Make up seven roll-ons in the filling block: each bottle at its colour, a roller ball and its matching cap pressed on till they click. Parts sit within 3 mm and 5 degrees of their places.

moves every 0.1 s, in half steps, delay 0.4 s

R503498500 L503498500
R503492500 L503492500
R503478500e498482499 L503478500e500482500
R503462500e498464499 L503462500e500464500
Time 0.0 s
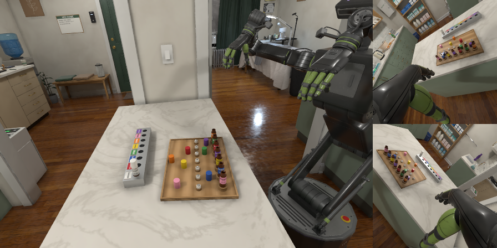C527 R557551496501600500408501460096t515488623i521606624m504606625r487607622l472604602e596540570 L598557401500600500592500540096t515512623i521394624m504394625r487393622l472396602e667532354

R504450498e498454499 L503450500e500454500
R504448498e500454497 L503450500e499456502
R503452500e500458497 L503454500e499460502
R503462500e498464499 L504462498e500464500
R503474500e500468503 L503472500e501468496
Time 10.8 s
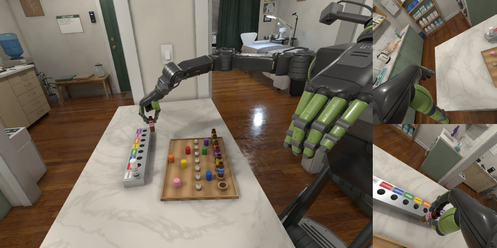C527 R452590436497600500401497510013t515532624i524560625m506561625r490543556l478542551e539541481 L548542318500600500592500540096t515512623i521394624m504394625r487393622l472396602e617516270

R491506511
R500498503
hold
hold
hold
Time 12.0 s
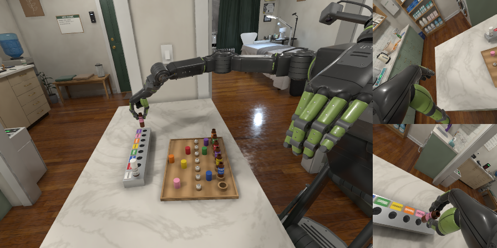C527 R439592448496600501401496515013t515532624i524560625m506561625r490543556l478542551e536542476 L548542318500600500592500540096t515512623i521394624m504394625r487393622l472396602e617516270

R502522501
R499546504
R499550504
R502540501
R504532498
R504526498
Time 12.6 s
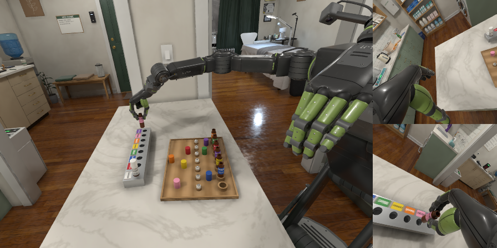C527 R439593448496600501401496515013t515532624i524560625m506561625r490543556l478542551e536543476 L548542318500600500592500540096t515512623i521394624m504394625r487393622l472396602e617516270

R504528498
R503530500
R503520500
hold
hold
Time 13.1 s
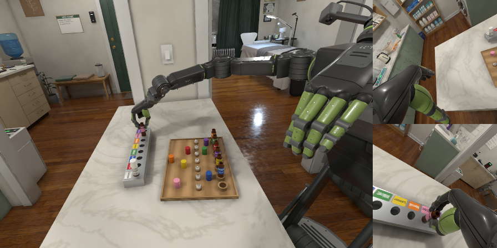C527 R439605449496600501401496515013t515532624i524560625m506561625r490543556l478542551e535547475 L548542318500600500592500540096t515512623i521394624m504394625r487393622l472396602e617516270

Rt501509498i499495499m500496499
R503498500t500503499i500498499m500498499
Rt500499500i500501500m500501500
R504494498t500497500i500503500m500503500
R504472498t500495500i500505500m500505500
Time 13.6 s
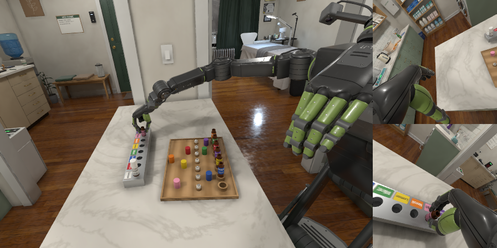C527 R439610449496600501401496515013t515533624i524560625m506561625r490543556l478542551e535549474 L548542318500600500592500540096t515512623i521394624m504394625r487393622l472396602e617516270

R505450497t500482500i500517500m500515500r500498504l501499504
R525436482500494500500t500485500i500517500m500515500r500499504l500499503
R546436463500490500500i500512500r500498507l501498506
R566450446500488500500t500497500r500499504l500499503
R580472432500488500500r500500503l500500503
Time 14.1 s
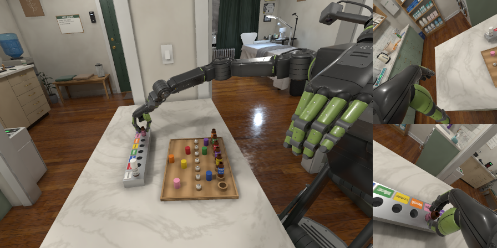C527 R439608449496600501401496515019t515529624i524563625m506565625r490543556l478542551e535548474 L547542318500600500592500540096t515512623i521394624m504394625r487393622l472396602e617516270

R587486427500488500500r500500502l500500502
R588494425500488500500r500500502l501499502e510492516
R587496424501488498500r500500502l501500501e505492507
R588498423500488497500r500500502l500500501e498496499
R590498424500488497500r500499501l500500501
